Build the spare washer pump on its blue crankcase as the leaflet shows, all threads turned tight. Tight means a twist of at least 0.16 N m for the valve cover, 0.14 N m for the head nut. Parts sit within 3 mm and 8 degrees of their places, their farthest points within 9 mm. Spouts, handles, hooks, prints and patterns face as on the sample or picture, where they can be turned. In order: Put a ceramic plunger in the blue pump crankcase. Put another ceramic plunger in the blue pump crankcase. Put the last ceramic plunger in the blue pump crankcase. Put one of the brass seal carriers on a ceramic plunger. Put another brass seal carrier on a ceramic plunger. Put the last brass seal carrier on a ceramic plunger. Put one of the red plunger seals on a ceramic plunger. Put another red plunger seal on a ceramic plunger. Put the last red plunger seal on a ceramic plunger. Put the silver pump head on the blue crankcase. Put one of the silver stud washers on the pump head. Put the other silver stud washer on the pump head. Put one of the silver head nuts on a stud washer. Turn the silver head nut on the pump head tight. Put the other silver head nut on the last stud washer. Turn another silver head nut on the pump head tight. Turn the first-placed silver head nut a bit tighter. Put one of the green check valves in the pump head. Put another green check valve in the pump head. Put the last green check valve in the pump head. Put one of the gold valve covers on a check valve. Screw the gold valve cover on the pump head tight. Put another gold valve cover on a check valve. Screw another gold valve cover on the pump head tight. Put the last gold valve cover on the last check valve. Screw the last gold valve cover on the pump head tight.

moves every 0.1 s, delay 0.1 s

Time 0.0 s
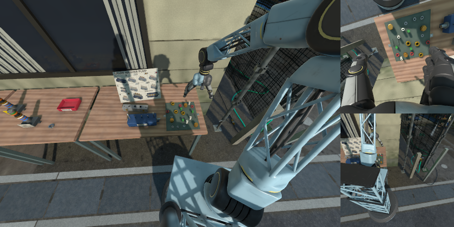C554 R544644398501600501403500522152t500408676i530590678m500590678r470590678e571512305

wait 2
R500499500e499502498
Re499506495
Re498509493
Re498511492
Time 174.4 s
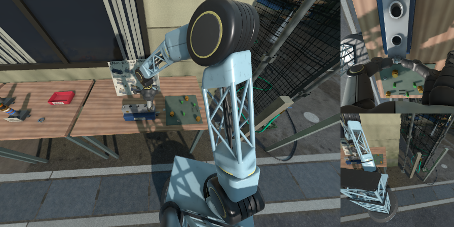C554 R459665391500600501483499598020t500477658i530625657m500520660r470623658e526526327

R500500500499450501500
R500500499499449501500
R500500499500449500500t500504500m500496500
R499500499500450500500t500505500m500495500
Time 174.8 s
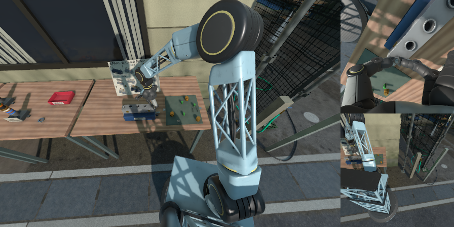C554 R459665391500600500422500563019t500477658i530625657m500520660r470625656e532529332

R500500499500458500500t500505500m500495500
R501500500500474501500t500504500m500495500
R500499500500497501500t500499500m500495500
R500500500500524500500t500500499m500498499
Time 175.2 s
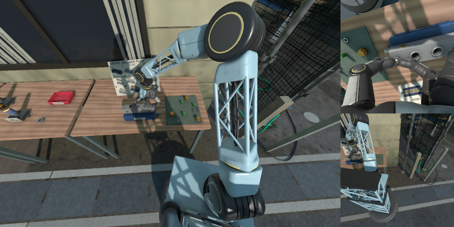C554 R459665391499600500402499521010t500481659i530625657m500515661r470625657e536531335

R500501501500543499500t500502498i500497503m500496497r500497503e486494491
R501500500500551499500t500504497i500493506m500494495r500493506
R501500501500552500500i500493506m500493495r500493506
R501499500500552500500t500505498i500492506m500492496r500492506
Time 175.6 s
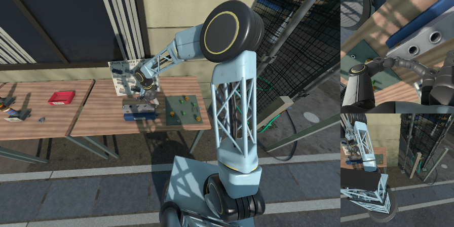C554 R459666391500600500428500569010t500482658i530621661m500514660r470621660e530528331

R501499500500551500500i500492506r500492506
R502500500500551499500i500492506r500492506
R502500500500551499500i500492505r500492505
R502500500500551499500i500492505r500492505
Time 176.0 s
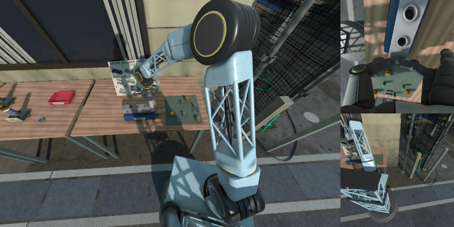C554 R459666391500600500492500600009t500482658i530611668m500515660r470612667e523526325

R502500499500551500500i500492505r500492505
R502500499500551500500i500492505r500492505
R502500499500551499500
R502500499500551499500e485498489
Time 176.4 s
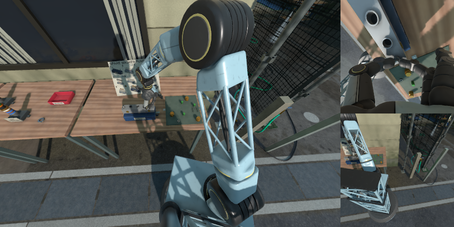C554 R459666391499600500567501574009t500482658i530601674m500514660r470601674e516525320

R502500498500551499500
R502500498500551499500
R501500498500551499500
R501500498500551499500
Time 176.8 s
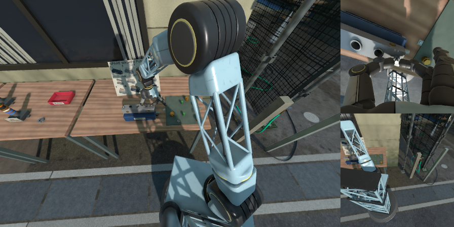C554 R459665391500600500598500521009t500481659i530600675m500514660r470600675e510524316

R501500499500549499500t500504497m500494497r500499500
R500500499500536499500t500501499m500498499
R500500499500518499500t500499500m500501500r500501500
R501500500500488500500r500501500
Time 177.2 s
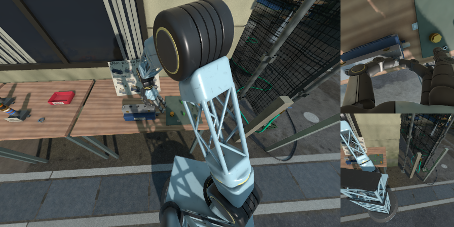C554 R459666390500600500593500463009t500481658i530600675m500514660r470599675e504524312

R501500500500463500500t500499500m500502500
R501500501500450500500t500497500i500506497m500504500r500505497
R500500500500448501500t500496500i500507496m500506500r500507496
R500500500500448501500i500507496r500507496e521500513
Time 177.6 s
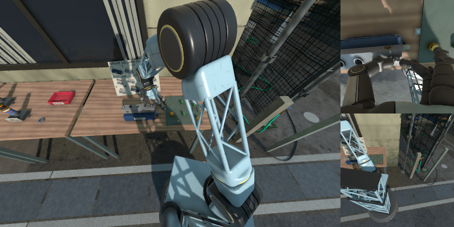C554 R459666390500600500598500520016t500478659i530604672m500517660r470604672e510524316

R500499501500448501500t500499499i500510493r500512492
R500499501500448501500i500511492m500501500r500511492
R499500500500449501500i500511492r500513490
R500500500500449500500t500501500i500511491r500510492
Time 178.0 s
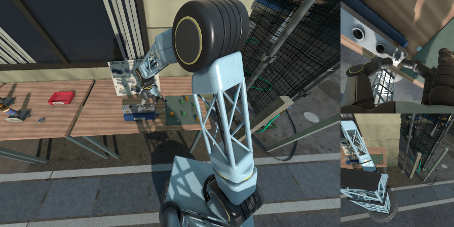C554 R459665391500600500567500575020t500477658i530614666m500520660r470615665e517525321

R499500500500449500500i500508493r500507494
R499500500500448501500r500504496
R500500500499448501500
R500500500500449500500i500502499
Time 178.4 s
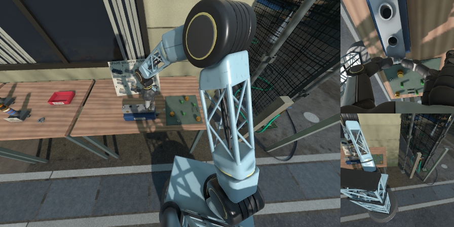C554 R459666391500600500500500600019t500478658i530623658m500520660r470623658e524526326

R499500500500449500500
R499500499500448501500e520507515
R500499500499448501500t500501500m500498500
R501500499500449500500t500505500m500495500
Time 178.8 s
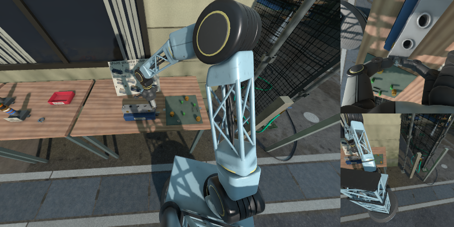C554 R459666391500600500427500568019t500478658i530625657m500520660r470624657e531529331

R499499499500449500500m500495500
R499500498500459500500t500504500m500495500
R501500500500476501500t500504500m500495500
R500500500500503501500t500499500m500495500
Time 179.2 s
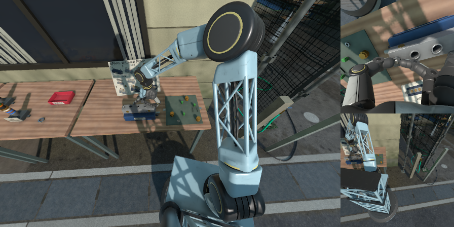C554 R458665390500600500402500521011t500481658i530625657m500515660r470624657e536531335

R500500500500530500500t500500498i500499501m500497498r500500501
R500501501499547499500t500502497i500496504m500495496r500496504
R501500501500551499500t500504497i500493506m500493495r500493506e484494489
R501500501500551500500i500492507r500493506
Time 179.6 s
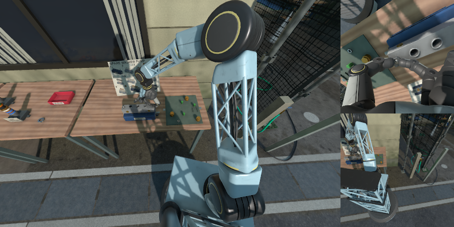C554 R459666391500600500425500566010t500481657i530621660m500514660r470621660e531529332

R502499500500551500500t500505498i500490508m500492496r500492506
R502499500500552500500i500493505r500492506
R502500500500551499500i500494504r500492506
R502500500500551499500i500496503r500492505
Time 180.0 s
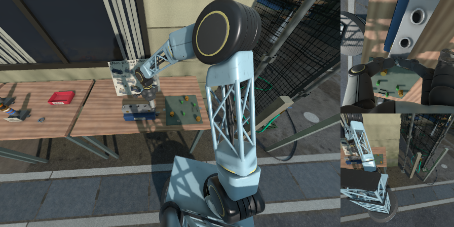C554 R459666391500600500478500598009t500482658i530611668m500514661r470613666e524526327

R502500499500551499500i500495503r500492505
R503500499500551500500r500492505
R503500499500551499500i500498501r500492504
R503500498500551499500i500497502
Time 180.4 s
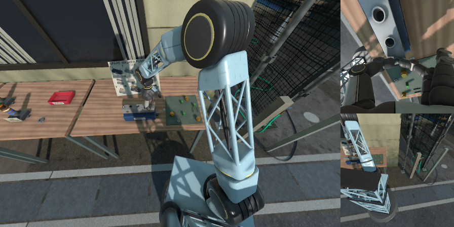C554 R459666391499600500548501588009t500482658i530605672m500514660r470604672e518525321

R502500498500551499500
R502500498500551499500r500496502
R501500498500551499500i500499500r500496502e485499489
R501500498500551499500
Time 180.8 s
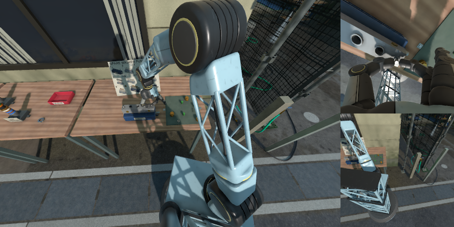C554 R459666391500600500594500534009t500481658i530603673m500514660r470597675e511524317

R501500498500551500500
R501500498500547499500t500503498i500499500m500495497
R501500498500533499500t500501500i500500501m500499500r500501500
R501500499500518499500t500499500m500501500
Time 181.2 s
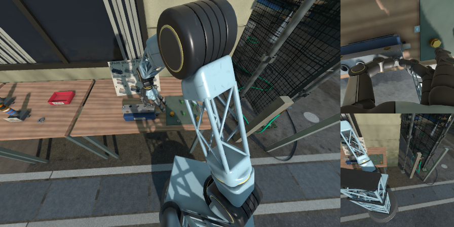C554 R459665390500600500595500468009t500481658i530602673m500514660r470595676e505524313

R501500499500507500500
Rt500499500i500499500m500502500
Rt500499500i500502498m500502500
Rt500496499i500504497m500505500
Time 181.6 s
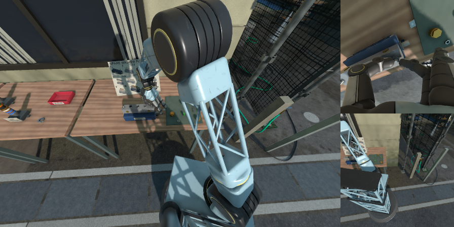C554 R460666390500600500591500458012t500480658i530600675m500515660r470596676e504524312

Rt500495499i500504498
Rt500498500i500516489m500504500r500512493
R500500500500494500500i500513491r500520488
R500500500500477500500t500501500i500519486r500520487
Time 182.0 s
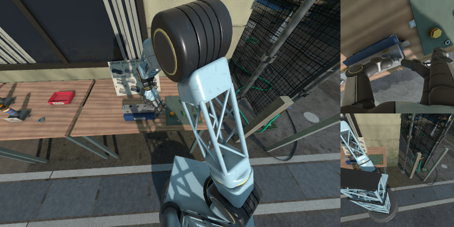C554 R460666390500600500591500459020t500476658i530605672m500520660r470602673e504524312

R500499501500459500500t500501500r500514490
R500499501500451500500t500501500i500511492r500510492
R500499501500449501500r500507494
R500500500500449501500i500505496
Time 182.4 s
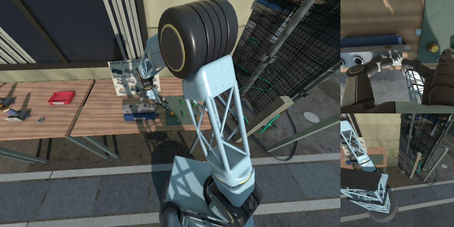C554 R459665390501600500599499513020t500477658i530619662m500520661r470622660e510524316

R501500501500449501500i500505495r500502498
R500500500500450501500
R499499501500450501500i500504496e519502514
R500499501500450500500
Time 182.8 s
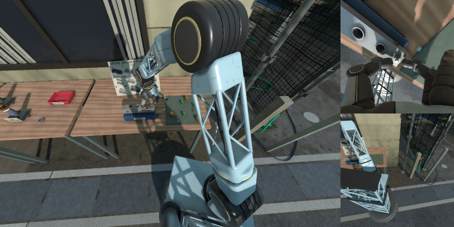C554 R459666391500600500566500575020t500477658i530620661m500520661r470624657e517525321

R500500500500450500500i500505496
R499501499500450500500i500505496
R499500500499449501500
R500499500499449501500i500501499
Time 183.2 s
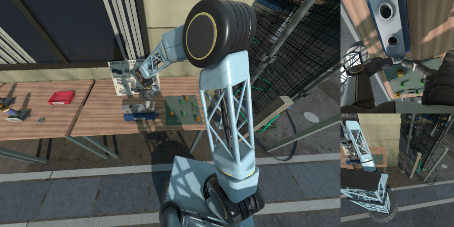C554 R459666391500600501501499600020t500477658i530624658m500520661r470624657e523526326

R500499500500450501500i500501499
R499500499500450500500
R500500499500450500500
R500501500500450500500t500503500m500496500e520508515
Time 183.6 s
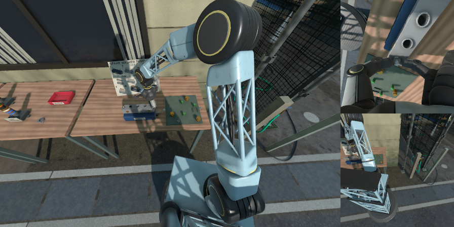C554 R459666391500600500429500570020t500477658i530623658m500520661r470624657e530528331

R500500499500450501500t500505500m500494500
R500499499500456501500
R500500500500471500500t500504500m500494499
R500499500500494500500t500499500m500494500
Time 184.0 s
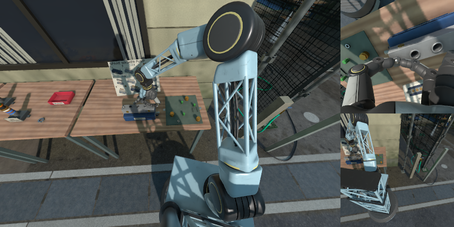C554 R459665390500600501402500518011t500481658i530623658m500515661r470624657e537531336

R500500500499522500500t500500499m500497498
R500501501499542500500t500502498i500499500m500495497r500497503
R501501501500551499500t500504497i500495504m500493495r500493506
R502500501500552499500i500492507r500493506
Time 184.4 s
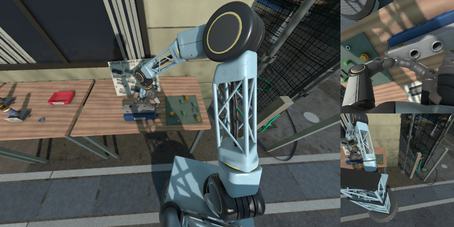C554 R458666391500600500420500560010t500481658i530619662m500514660r470622659e532529332

R502500500500552500500t500505498i500493505m500492496r500492506
R502500500500552500500i500494504r500492506
R502500500500552499500i500495503r500492506e484494487
R502500500500551499500i500493505r500492505
